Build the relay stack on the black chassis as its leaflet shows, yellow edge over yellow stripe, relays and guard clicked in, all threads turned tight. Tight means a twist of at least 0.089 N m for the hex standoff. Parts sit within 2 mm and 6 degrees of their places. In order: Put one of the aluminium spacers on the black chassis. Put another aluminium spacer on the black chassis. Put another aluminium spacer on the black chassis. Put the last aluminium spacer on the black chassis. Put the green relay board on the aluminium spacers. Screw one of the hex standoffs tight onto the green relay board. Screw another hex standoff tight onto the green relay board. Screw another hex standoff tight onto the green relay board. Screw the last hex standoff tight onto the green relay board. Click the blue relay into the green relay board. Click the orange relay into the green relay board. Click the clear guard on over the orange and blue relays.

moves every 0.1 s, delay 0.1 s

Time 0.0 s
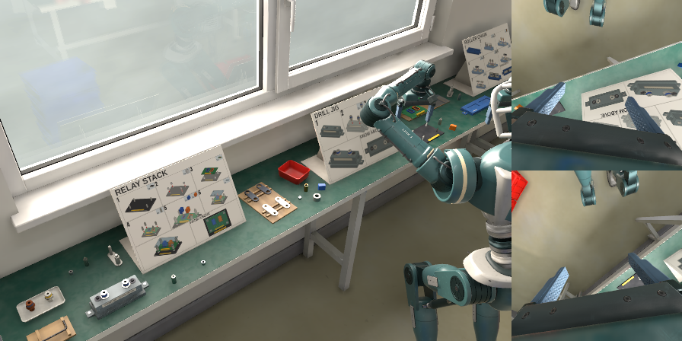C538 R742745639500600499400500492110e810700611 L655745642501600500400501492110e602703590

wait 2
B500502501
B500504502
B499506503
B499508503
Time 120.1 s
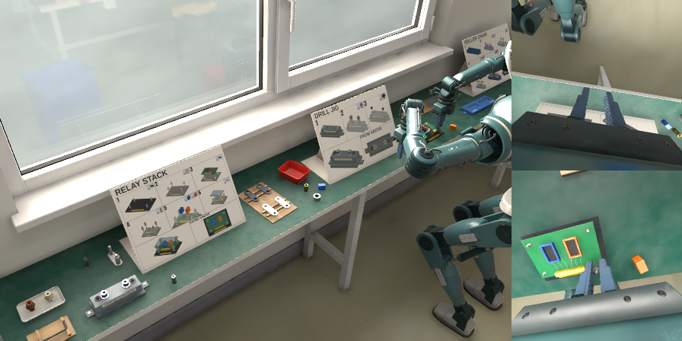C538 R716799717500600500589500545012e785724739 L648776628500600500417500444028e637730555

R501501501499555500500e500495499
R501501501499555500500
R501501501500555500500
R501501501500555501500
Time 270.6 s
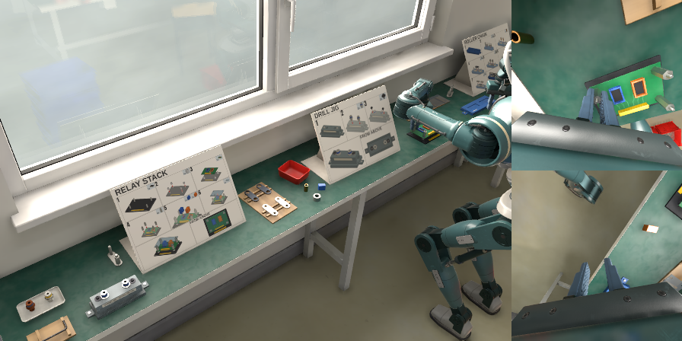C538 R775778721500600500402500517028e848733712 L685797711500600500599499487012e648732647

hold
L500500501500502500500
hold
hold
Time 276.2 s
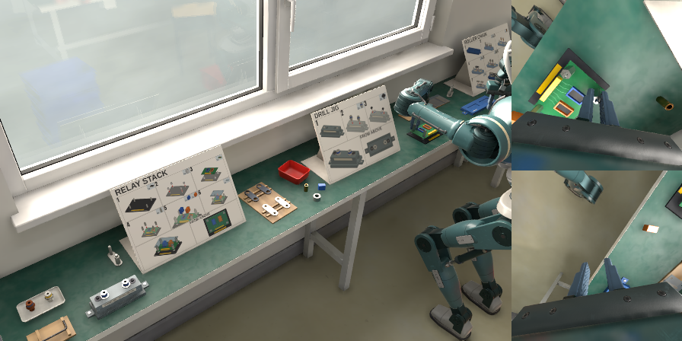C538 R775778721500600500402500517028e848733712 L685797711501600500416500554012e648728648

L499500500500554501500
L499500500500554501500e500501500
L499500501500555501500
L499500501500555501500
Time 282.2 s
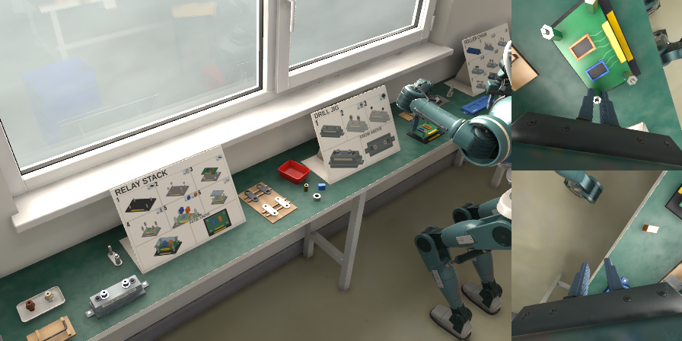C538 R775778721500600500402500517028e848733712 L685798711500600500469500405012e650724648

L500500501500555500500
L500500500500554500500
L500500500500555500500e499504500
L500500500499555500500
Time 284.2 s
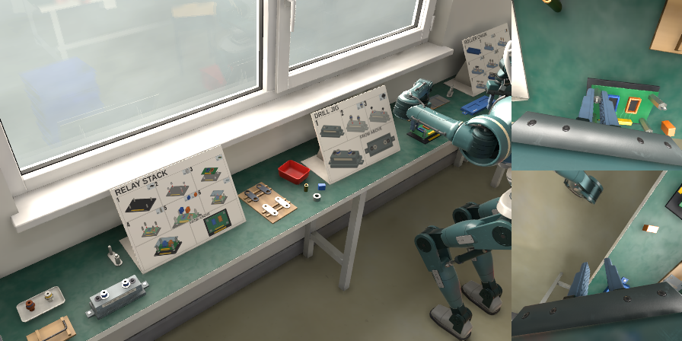C538 R775778721500600500402500517028e848733712 L685798711501600499593500536012e648732648

L499500501501555500500
L500500501500551500500e501500501
L500500501500532500500
L500500501501512500500
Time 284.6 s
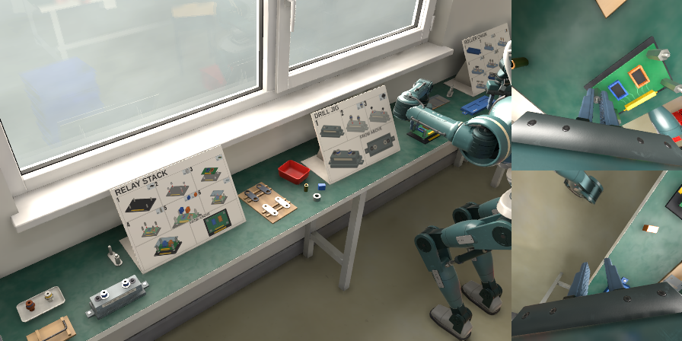C538 R775778721500600500402500517028e848733712 L685798711500600500595499469012e648732647

hold
hold
L500500501500500500510
L500500501500500500509
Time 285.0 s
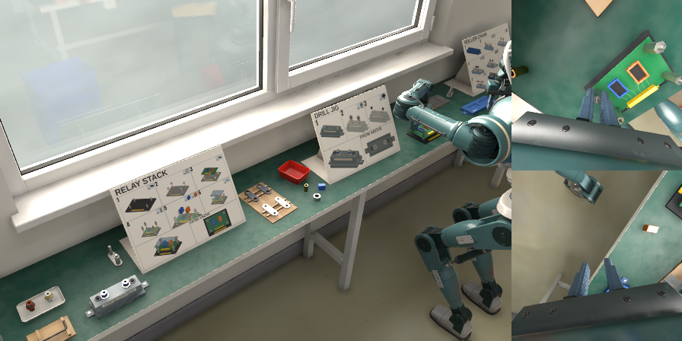C538 R775778721500600500402500517028e848733712 L685798711500600500595499467015e648732647

hold
hold
L501500500501496500500
L501500500501477500500
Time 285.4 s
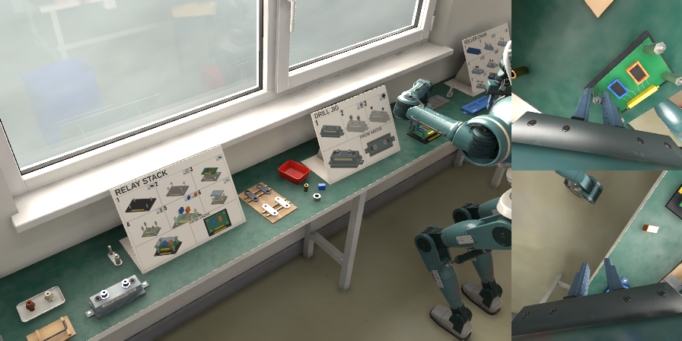C538 R775778721500600500402500517028e848733712 L685798711500600500595500469021e648732647

L500500500500457500500
L500501500500448500500e502497502
L501500501500446500500
L501499501500445500500
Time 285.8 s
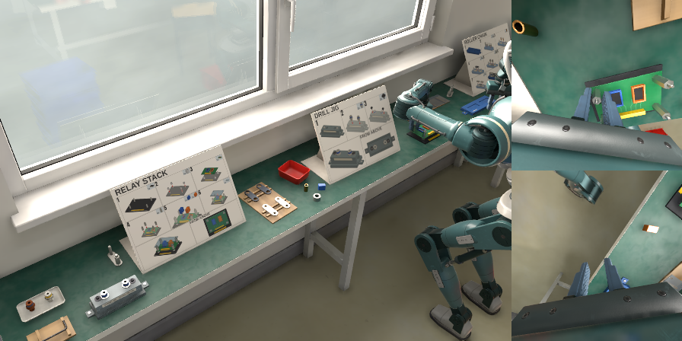C538 R775778721500600500402500517028e848734712 L685798711500600500593500538021e648731648

L500500500500445500500e501498501
L500500500500446500500
L501500501501446500500e502495502
L500500501500445500500
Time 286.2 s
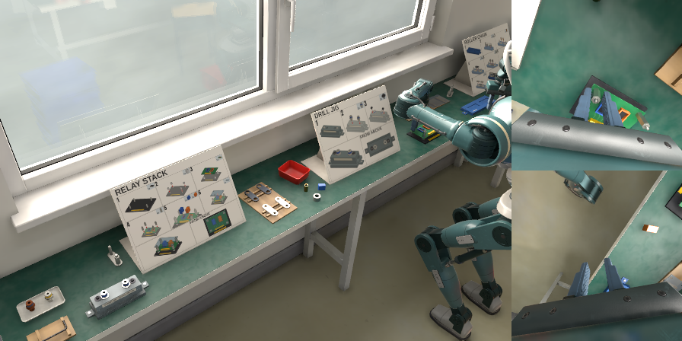C538 R775778721500600500402500517028e848733712 L685798711500600500537500593021e648730648

L500500500500445500500
L500500500500445500500e500497499
L500500500500446500500
L500500501500446500500
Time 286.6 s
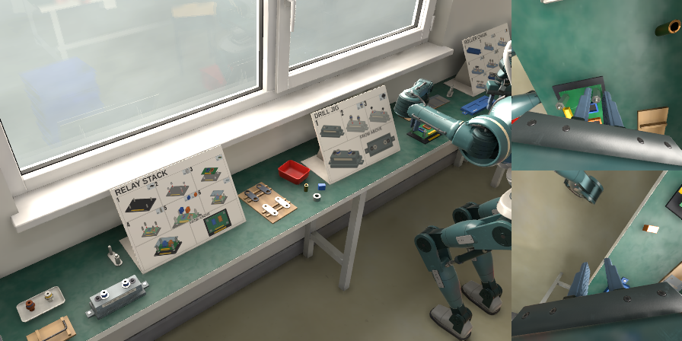C538 R775778721500600500402500517028e848733712 L685798712500600500458500591021e649729648

L499500500501445500500e500497500
L499500500501445500500
L499500500500445500500e501494500
L500500500500446499500
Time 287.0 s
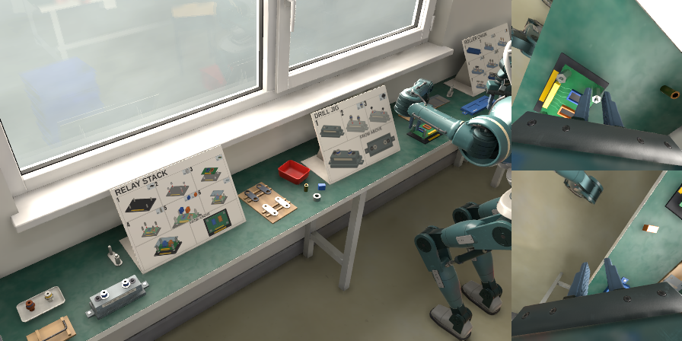C538 R775778721500600500402500517028e848733712 L685798712500600500405500533021e649728648

L500499500500446500500
L500500499500445500500e501495500
L500500500501445500500
L500500500501446500500
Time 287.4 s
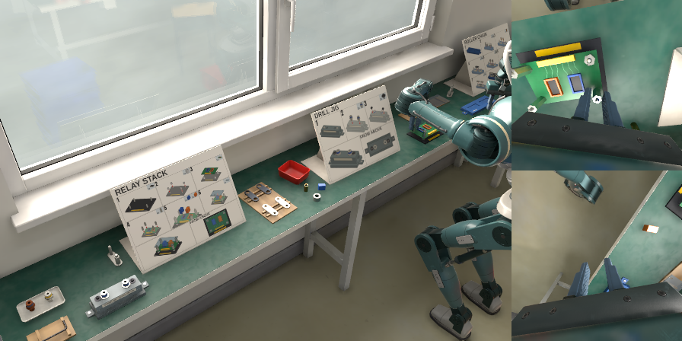C538 R775778721500600500402500517028e848733712 L685798712500600500411500454021e649726648

L499500499500446500500e501495500
L499500499500445499500
L500500500501445500500e502494501
L500500500501445500500
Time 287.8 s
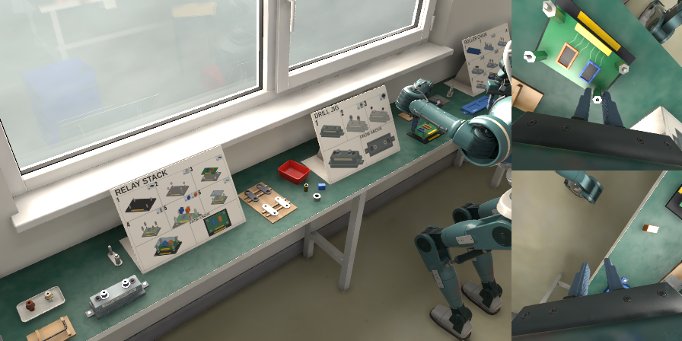C538 R775778721500600500402500517028e848733712 L685798711500600500471500404021e650724648

L500499500500450500500e502493500
L500500500500468499500
L500500500500488500500
L500500500500498500500
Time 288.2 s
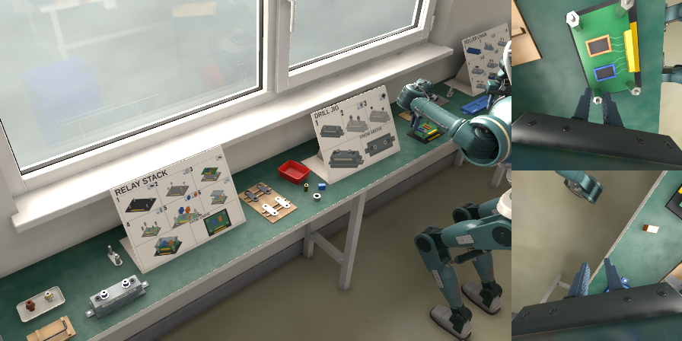C538 R775778721500600500402500517028e848733712 L685798711500600500520500402021e650723649

L500500500500500500479
hold
hold
hold
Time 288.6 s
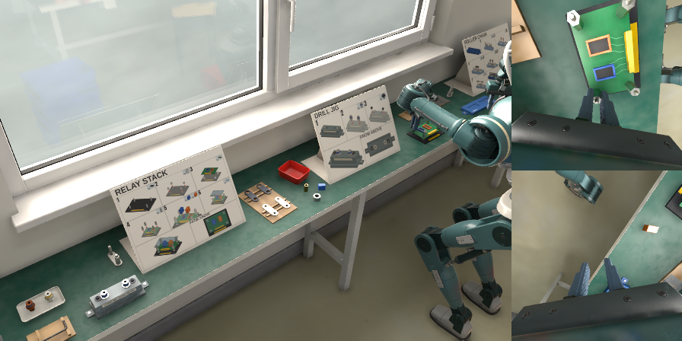C538 R775778721500600500402500517028e848733712 L685798711500600500520500402012e650723649

L500500501500504500500
L500500501500522500500
L500500501500542500500
L500500501500552500500e499504500
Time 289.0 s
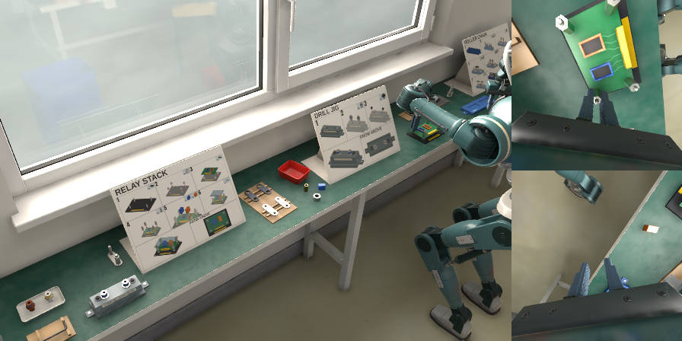C538 R775778721500600500402500517028e848733712 L685798711500600500489500401012e650724648

L500500501500554500500
L500500501500554500500
L500500501500554500500e499504500
L500500501500554500500
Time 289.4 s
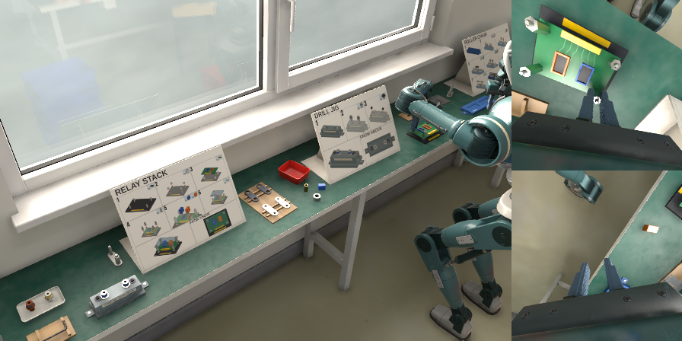C538 R775778721500600500402500517028e848733712 L685798711500600500422500438012e649726648

L500500501500554500500
L500500501500554501500e500502500
L500500501500554501500
L500500501500554501500
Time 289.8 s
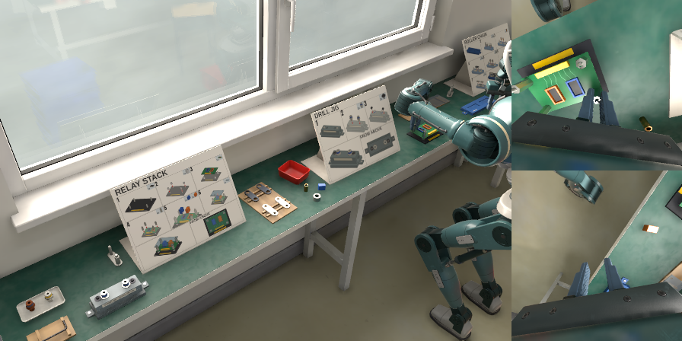C538 R775778721500600500402500517028e848733712 L685798711501600500401501512012e649727648

L500500501500554501500
L500500501499553501500e502502502
L499500501500553501500
L499500501500554501500
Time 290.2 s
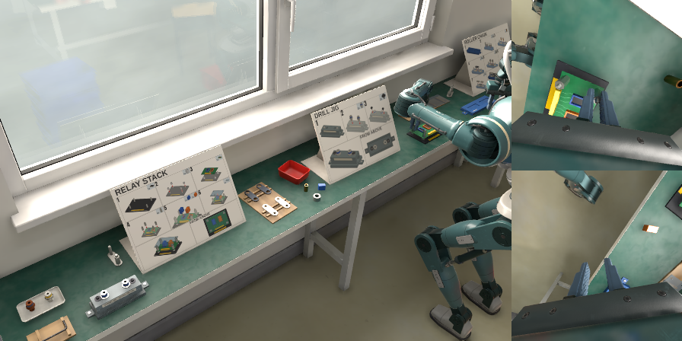C538 R775778721500600500402500517028e848733712 L685798711501600500438500578012e648729648

L499500501500554501500e500501500
L499500501500554501500
L499500501500553501500
L499500501500553501500e500502500
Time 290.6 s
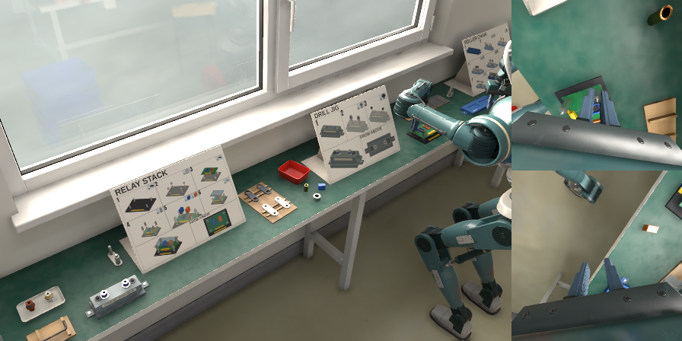C538 R775778721500600500402500517028e848733712 L685798711501600500512500599012e648731648

L499500501500554501500
L499500501500554501500e501500501
L500500501500553501500
L500500501500554500500
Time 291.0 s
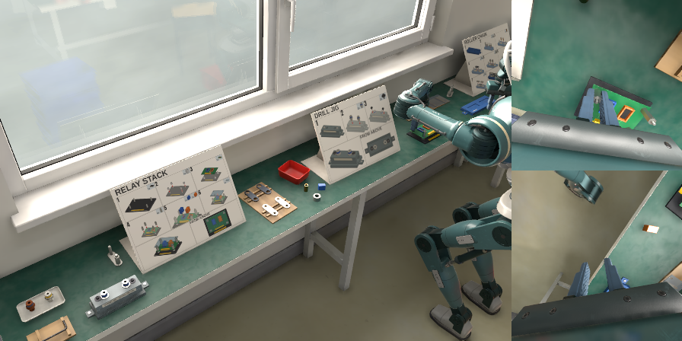C538 R775778721500600500402500517028e848733712 L685798711500600500578500562012e648731648

L500500500500551500500e499501499
L500500500500533500500
hold
L500500500500503500500
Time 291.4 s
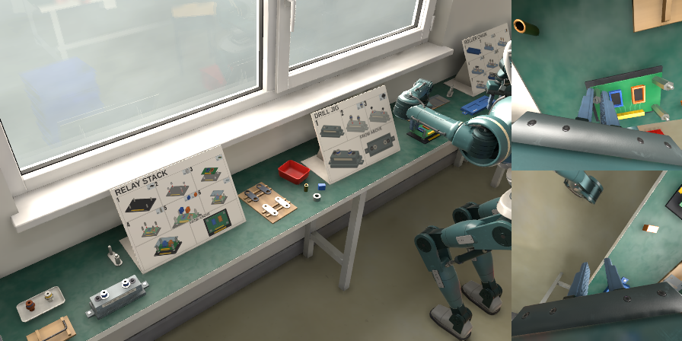C538 R775778721500600500402500517028e848733712 L685798711500600500598500519013e648732648

hold
L500500500500501500515
hold
hold
hold
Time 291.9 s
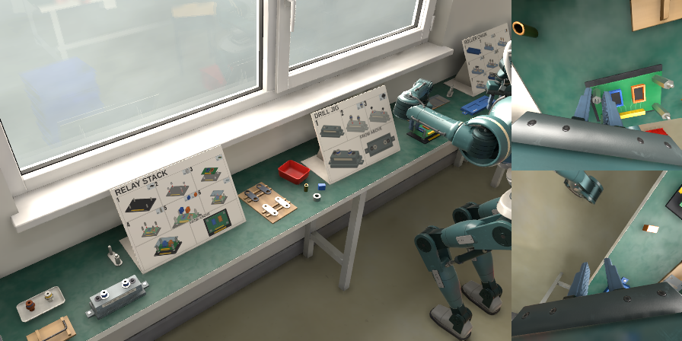C538 R775778721500600500402500517028e848733712 L685798711500600500598500518028e648732648

hold
L500496500
L500491500
L500482500
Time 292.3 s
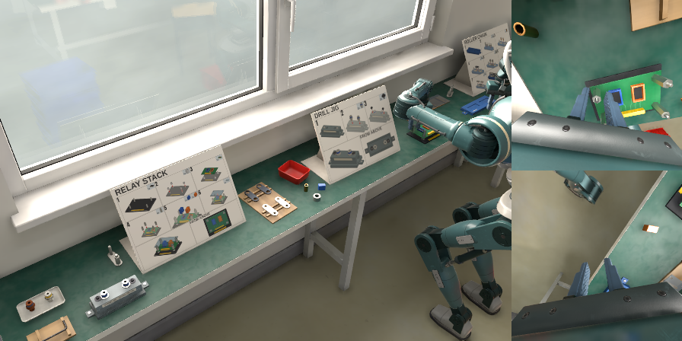C538 R775778721500600500402500517028e848733712 L685796711500600500598500518028e648731647

L498476497
L490478482500498500500
L481484465500497500500e473487470
L475491455499496500500e469489462
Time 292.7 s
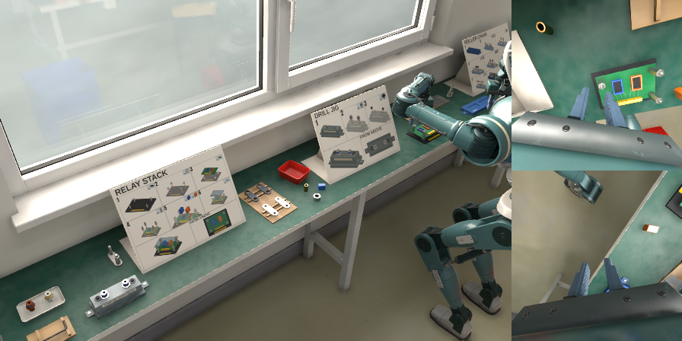C538 R775778721500600500402500517028e848733712 L681787704500600501598500520028e642726641

L474496452499496500500
L474498452499496500500
L473498452500495500500
L471499453499491500500
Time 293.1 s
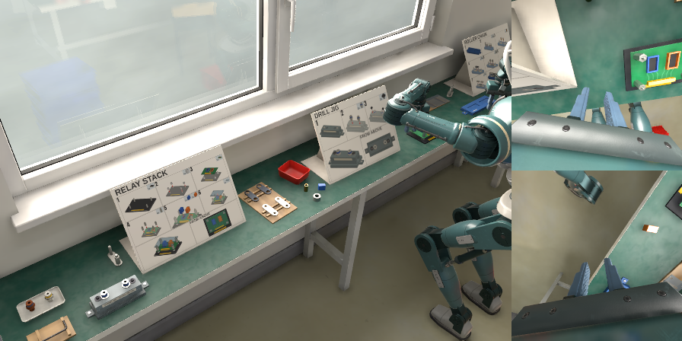C538 R775778721500600500402500517028e848733712 L670786683500600501597500526028e630725621

L469500455499488500500e482499448
L467500459499485500500e486499448
L467500463499483500500e490502451
L469501468499482500500e494504457
